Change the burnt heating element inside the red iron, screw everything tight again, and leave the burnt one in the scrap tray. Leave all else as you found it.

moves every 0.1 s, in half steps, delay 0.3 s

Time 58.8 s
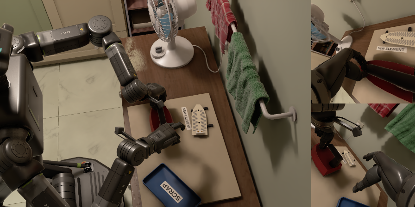C554 R496793422528593525569462561096t515488623i524605624m506606625r490540566l478539560e426785333 L484814476500600499448500414020t514471624i523435625m506435624r490458558l478459553e431753524

L497494504500546500500t501501500i500498500m500498500
L498496501500580500500t500502500i500497500m500497500
L498494501500602500500t500503500i500496500m500496500e471472576
L497496502500614500500t500505500i500496500m500496500r500500502l501500502
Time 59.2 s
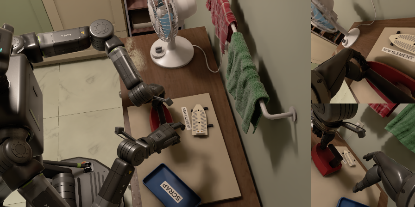C554 R496793423528593525569462561096t515488623i524605624m506606625r490540566l478539560e426785333 L484814476500600500460500408023t515473624i524434625m506434624r490459559l478460554e433753518

L497496502500618500500i500497500r500502503l501501503e450478595
L497498502497620499500t500502500m500498501r500502503l501502503
L498500501497620499500t500498500i500501500r500500505l500501504e448486575
L498500501497610499500t500494500i500505500m500504500l500500503
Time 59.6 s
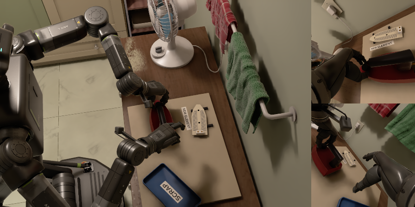C554 R495793423528593525569462561096t515488623i524605624m506606625r490540566l478539560e426786333 L484814476499600501411500455032t515477624i524430625m506430625r490459560l479460555e428749532

L497500499499594498500i500505500m500505500
L500498500499562498500t500495500i500505500m500505500
L500498500497530499500t500499500i500501500m499500500
Lt500496499i500502499m500501499r500500499l500499499
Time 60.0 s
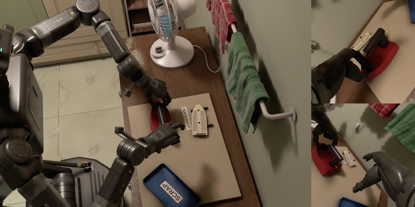C554 R495793423528593525569462561096t515488623i524605624m506606625r490540566l478539560e426786333 L484814476499600501405499532028t515474624i524432625m506431625r490460565l479461559e418746547

Lr500500497l501500497
L497498499500480500500i500503499l501500497
L497498499500452500500m500501500r500500497l500500498
L497498499500422500500r500499498l500499498
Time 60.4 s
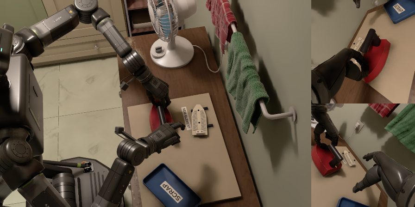C554 R495793423528593525569462561096t515488623i524605624m506606625r490540566l478539560e426786333 L484814476500600500414500550022t515471624i524434625m506433625r490460565l479461559e416745549

L498498501500400500500m500502500
L500496500502386499500t501498500r500499499
L500496500502380499500i499503500e554514417
L500498500502380499500t502496499r499499498l500500499
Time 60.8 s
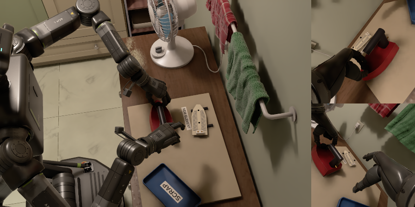C554 R495793423528593525569462561096t515488623i524605624m506606625r490540566l478539560e426786333 L484815476499600500401499515021t514470624i524434625m506434625r490460562l479460555e418747547

L498498501500380500500t502494499i499503500m500502500
L498498501500390500500t502493498r500499498l500499499e536522413
L498498501500406500500l500499499
L498498501501436502500i500503499e518502446
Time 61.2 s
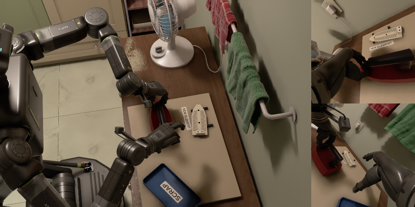C554 R495793423528593525569462561096t515488623i524605624m506606625r490540566l478539560e426785333 L484814476500600500421500439021t514471624i524435625m506435625r490459560l479460555e427751533

L497498504501470502500m500501499
L497498504t502495499
L497498504500498500500t502496499i499502499
Lr500500501
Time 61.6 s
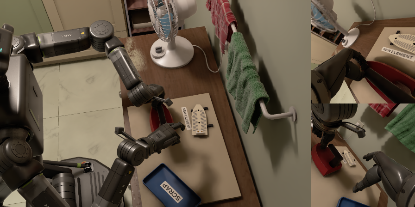C554 R496793423528593525569462561096t515488623i524605624m506606625r490540566l478539560e426786333 L484814476500600500466500406020t515471624i524435625m506436625r490458559l478459553e433754518

Lm500499500l501501501
Lt501496499i500501500m500499500
L498496501t500499500m500501500r500500499l500499500
L498496501500508500500t500501500i500499500m500501500r500500499l500499499
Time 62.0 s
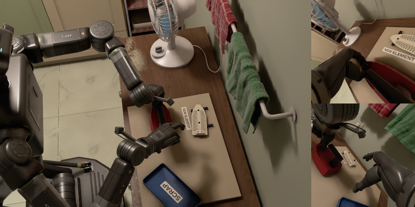C554 R495793423528593525569462561096t515488623i524605624m506606625r490540566l478539560e426786333 L484815476500600500468500405020t515471624i523435625m506436624r490458559l478459553e433754517

L498494501500534500500t500502500i500499500m500499500
L498494501500562500500t500502500i500498500m500497500e485478547
L498494501499590498500t500502500i500497500m500497500
L497494502499608498500t500504500i500495500m500495500r500500501l500501501e465472584
L497496502500618500500r500502503l500501504
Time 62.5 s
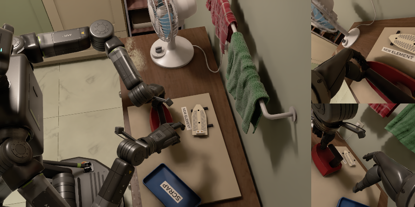C554 R496793423528593525569462561096t515488623i524605624m506606625r490540566l478539560e426786333 L484814476500600500460500408023t515473624i524434625m506436625r490458559l479459553e433753519

L497498502500620500500t500503500m500497500r500502504l500501504e449482588
L498500501498618501500m500498501l500501504
L498500501498616501500t500496500i500503500m500502501r500500504l501501503
L498500501498602501500t500495500i500505500m500504500e465490545
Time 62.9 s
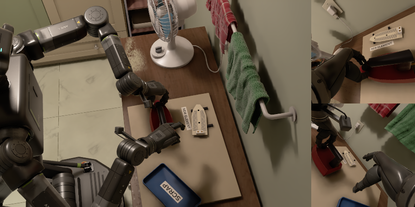C554 R495793423528593525569462561096t515488623i524605624m506606625r490540566l478539560e426786333 L484814476500600500410500456031t515477624i524430625m506430625r490459560l478460555e427748535

L498500501497580499500m500505500
L500498500496546497500t500496500i500505500m500505500
L500498500499518498500t500499500i500501500m500501500
Lt501496499i500502499m500501499r499500498l500500498
